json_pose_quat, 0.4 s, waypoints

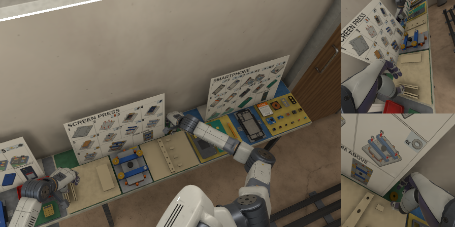R 619 -237 33, 0 9 -100, 100 0 0, 23, tips 15 20 124, 15 73 125, 6 43 74, -10 41 66, -22 39 59. L 479 265 119, 0 0 -100, -57 82 0, 26, tips 15 -26 124, 24 -68 125, 7 -67 125, -10 -41 66, -21 -39 59. Base. Camera -12 158 1404, 44 -27 -86, -40 -91 8
{"right": {"position": [0.619, -0.237, 0.033], "rotation": [0.032, -0.707, -0.706, -0.031], "gripper": 0.023, "thumb": [0.015, 0.020, 0.124], "index": [0.015, 0.073, 0.125], "middle": [0.006, 0.043, 0.074], "ring": [-0.010, 0.041, 0.066], "little": [-0.022, 0.039, 0.059]}, "left": {"position": [0.479, 0.265, 0.119], "rotation": [0.002, 0.301, -0.954, 0.000], "gripper": 0.026, "thumb": [0.015, -0.026, 0.124], "index": [0.024, -0.068, 0.125], "middle": [0.007, -0.067, 0.125], "ring": [-0.010, -0.041, 0.066], "little": [-0.021, -0.039, 0.059]}, "base": [0.000, 0.000, 0.000]}

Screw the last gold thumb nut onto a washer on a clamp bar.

{"right": {"position": [0.619, -0.237, 0.017], "thumb": [0.014, 0.020, 0.125], "index": [0.015, 0.074, 0.125], "little": [-0.021, 0.040, 0.059]}, "left": {"position": [0.479, 0.265, 0.118], "ring": [-0.010, -0.041, 0.065]}}
